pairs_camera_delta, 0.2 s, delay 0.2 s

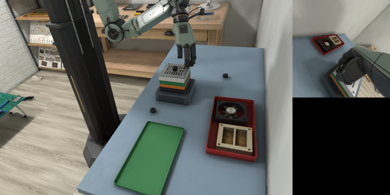R 185 -159 966, 12 80 59, 0 60 -80, 20, tips 19 36 148, 32 74 150, 7 75 149, -13 51 67. Camera 623, -12 -79 -60

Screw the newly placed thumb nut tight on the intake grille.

position x=-2 y=+0 z=+0 rotation rx=-3.7 ry=-26.2 rz=-19.2 grip=+7 thumb thumb_x=+1 thumb_y=-3 thumb_z=+0 index index_x=+0 index_y=+5 index_z=+0 middle middle_x=+0 middle_y=+4 middle_z=+0 ring ring_x=+0 ring_y=+0 ring_z=+0
